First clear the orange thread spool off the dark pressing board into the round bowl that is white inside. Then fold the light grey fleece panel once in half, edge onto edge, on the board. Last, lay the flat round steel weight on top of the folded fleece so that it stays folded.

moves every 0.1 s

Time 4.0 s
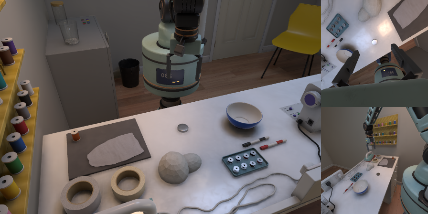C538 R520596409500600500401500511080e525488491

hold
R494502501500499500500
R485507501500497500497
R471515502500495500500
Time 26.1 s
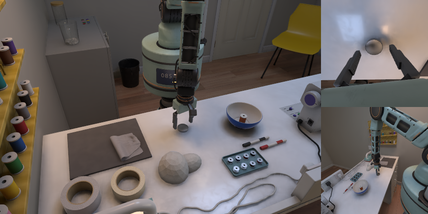C538 R526667431500600500413500450071e528517460

hold
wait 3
R500507501500500500492
R500514501500500500488
R501518501
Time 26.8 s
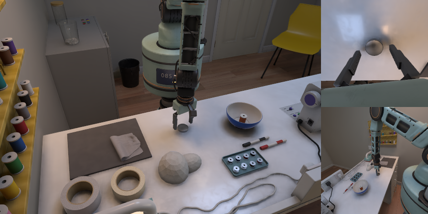C538 R526669432500600500413500450067e528518459

R501517500
R501511501
R500506501
hold
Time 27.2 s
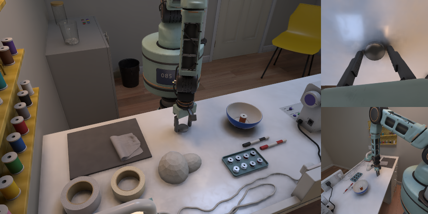C538 R526673432500600500413500450059e528522456

R500500500499500500460
R500499500499500500460
R500499500500500500460
hold
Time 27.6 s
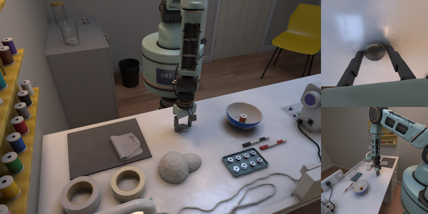C538 R526673432500600500413500450059e527522456

R500500500500500500460
R500500500500500500490
R500500500500500500490
R500500500500500500490
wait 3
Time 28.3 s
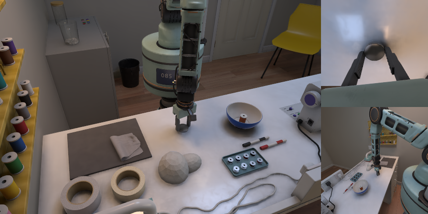C538 R526673432500600500413500450047e527522456

hold
R497490500
R494479498
R486464494
R478457490
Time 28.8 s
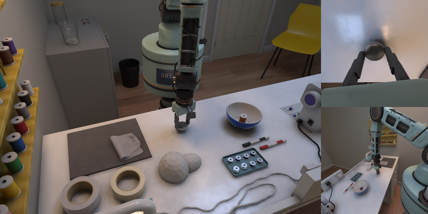C538 R525670431500600500413500450047e526518459

R464462484
R451472478
R441486474
R436494471
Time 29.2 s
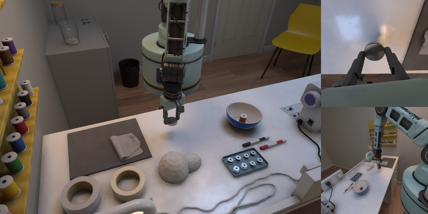C538 R511658424500600500413500450047e517512463

R434500471
R434502471
R434503471e462520491
R435504471
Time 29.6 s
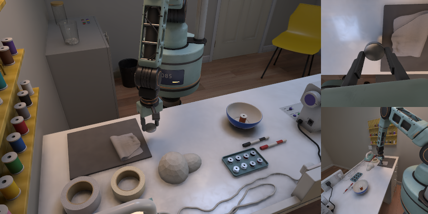C538 R489658415500600500413500450047e503517461

R441509473
R448513477
R462515483
R474512488
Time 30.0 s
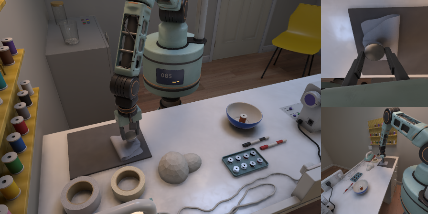C538 R473661407500600500413500450047e492525458

R486508494
hold
hold
hold
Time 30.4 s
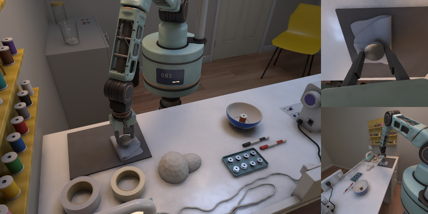C538 R468664405500600500413500450047e490528457

R500506500
R500513500
R501517500
R500515500500500500510
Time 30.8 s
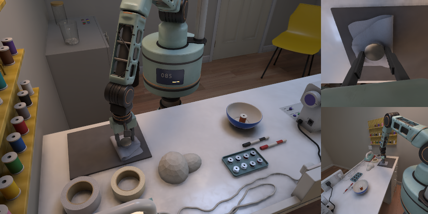C538 R468669405500600500413500450047e490531455

R500509500
hold
hold
hold
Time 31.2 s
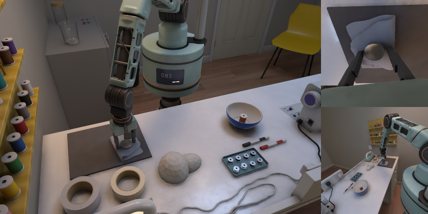C538 R468670405500600500413500450057e489533455

hold
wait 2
R500491501
R500481501500500500503
R501467503
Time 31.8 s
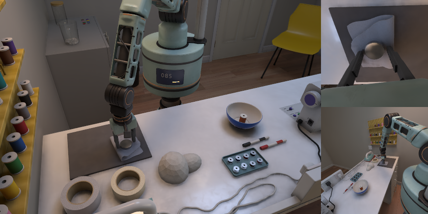C538 R468668405500600500413500450057e489531455

R503458507500500500512
R505451514
R508449522500500500520
R509452525
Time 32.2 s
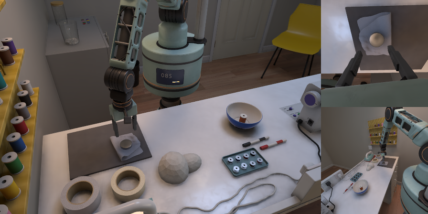C538 R469653408500600500413500450073e492519462

R509459525500500500507
R507469521
R505478515
R503487509
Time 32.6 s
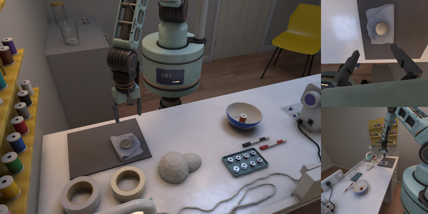C538 R472642416500600499413499450080e495508470

hold
hold
hold
hold
